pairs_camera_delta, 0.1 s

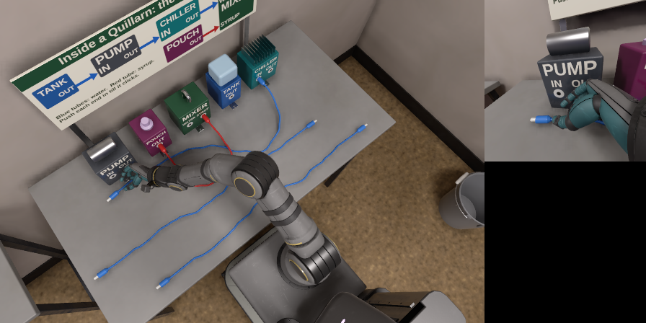R -374 69 1135, -71 58 41, -49 -82 30, 12, tips 12 22 105, 13 56 105, 5 37 62. Base. Camera 1139, 2 -35 -94

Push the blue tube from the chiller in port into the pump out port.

position x=-1 y=+1 z=+0 rotation rx=+0.0 ry=+0.1 rz=+0.2 grip=-1 thumb thumb_x=+0 thumb_y=+0 thumb_z=+0 index index_x=+0 index_y=+0 index_z=+0 middle middle_x=+0 middle_y=+0 middle_z=+0 | base forward=+0 left=+0 turn_left=+0.0
